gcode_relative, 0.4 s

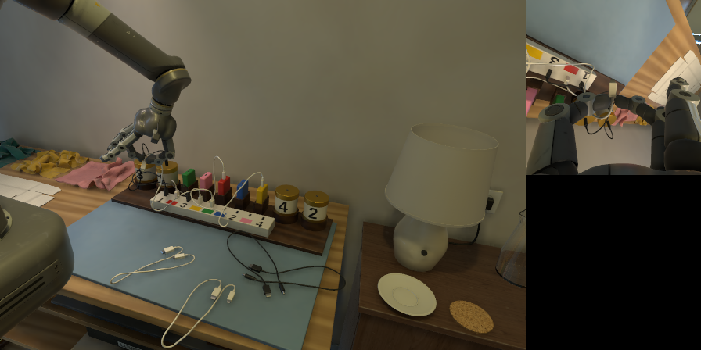R 634 210 220, -5 40 -92, -54 76 36, 5, tips 0 -17 159, 30 102 174, 0 12 161, -30 95 176. Base. Camera -74 -423 627, 84 30 -45, 36 -93 4

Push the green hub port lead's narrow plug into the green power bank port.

G91 G1 X34.8 Y-1.3 Z2.9 A-1.1 B-8.0 C14.0 S0.0
